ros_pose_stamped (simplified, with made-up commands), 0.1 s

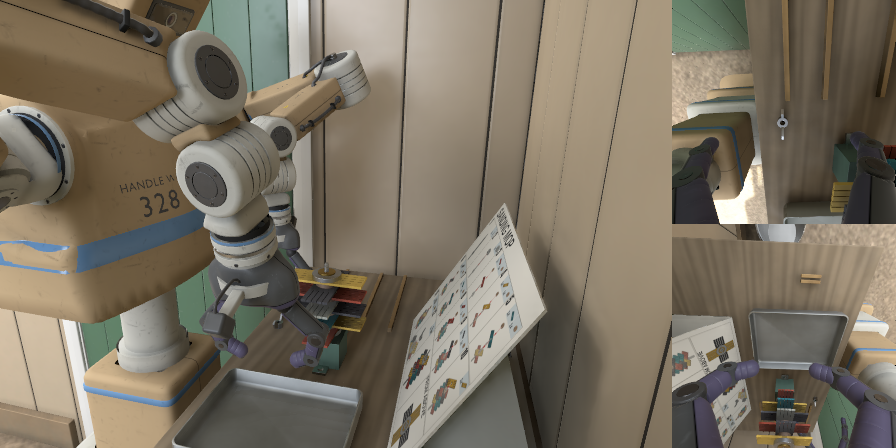R 340 -227 171, 0 26 -97, -100 1 0, 52, tips 0 -34 133, 0 34 133. L 212 119 76, 0 1 -100, 100 -1 0, 126, tips 0 83 141, 0 -82 142. Base. Camera 522 -631 465, -24 93 -29, 97 25 0
right_pose: {position: {x: 0.3403, y: -0.2266, z: 0.1711}, orientation: {x: -0.697, y: 0.706, z: 0.091, w: 0.092}}
right_gripper: {position: 0.0516}
right_thumb: {thumb_x: 0.0000, thumb_y: -0.0343, thumb_z: 0.1333}
right_index: {index_x: 0.0000, index_y: 0.0339, index_z: 0.1333}
left_pose: {position: {x: 0.2117, y: 0.1187, z: 0.0757}, orientation: {x: -0.709, y: -0.705, z: -0.005, w: 0.002}}
left_gripper: {position: 0.1261}
left_thumb: {thumb_x: 0.0000, thumb_y: 0.0826, thumb_z: 0.1411}
left_index: {index_x: 0.0000, index_y: -0.0820, index_z: 0.1416}
base: {forward: 0.0000, left: 0.0000, turn_left: 0.000}

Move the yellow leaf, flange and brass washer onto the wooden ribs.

right_pose: {position: {x: 0.3403, y: -0.2268, z: 0.1712}, orientation: {x: -0.696, y: 0.706, z: 0.091, w: 0.092}}
right_gripper: {position: 0.0518}
right_thumb: {thumb_x: 0.0000, thumb_y: -0.0341, thumb_z: 0.1336}
right_index: {index_x: 0.0000, index_y: 0.0343, index_z: 0.1334}
left_pose: {position: {x: 0.2155, y: 0.1169, z: 0.1347}, orientation: {x: -0.709, y: -0.705, z: -0.011, w: 0.011}}
left_index: {index_x: 0.0000, index_y: -0.0826, index_z: 0.1419}
base: {forward: -0.0001, left: 0.0000, turn_left: 0.000}
